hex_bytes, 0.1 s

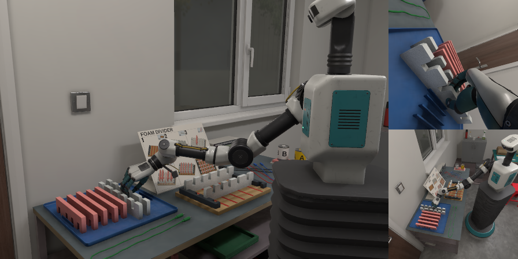R -263 509 1245, -51 85 15, -64 -25 -73, 23, tips 15 28 124, 24 66 125, 6 67 125, -10 40 67, -21 39 59. Base. Camera 568, 0 19 98, 100 -1 0

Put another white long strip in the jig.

800800800800800800C1E800800800800800800800800800800800800800800800800800800
